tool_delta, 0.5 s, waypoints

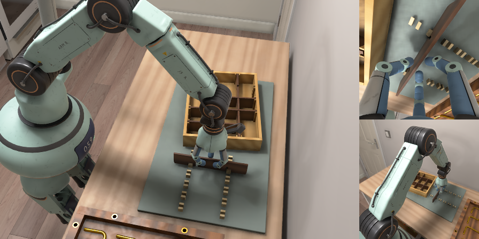R 91 963 728, -1 100 1, -20 0 -98, 26, tips 0 -21 147, 19 11 147, -18 11 147. Base. Camera 1024, 0 73 68, 100 0 0

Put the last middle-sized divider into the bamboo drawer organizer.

R500499514500500500474t500512500i491494500m509494500 B500500500
